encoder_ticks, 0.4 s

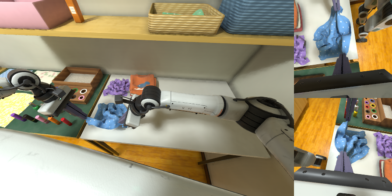R joints 71 5 -91 100 -109 57 -3, 321 195 900, -5 55 -83, 99 14 3, 2. L joints 98 103 -112 123 -87 72 -64, 296 399 898, 5 -24 -97, -99 -14 -2, 3. Torso joints 399. Base. Head 14 52. Camera 143 19 1361, 60 15 -79, 24 -97 0
2852,2103,1009,3185,803,2697,2014,2,3167,3219,772,3445,1058,2864,1322,3,399,0,0,2048,2208,2639

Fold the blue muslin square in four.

2918,2204,1061,3296,864,2752,2005,1,3198,3230,862,3494,1125,2931,1361,0,399,0,0,2048,2207,2639
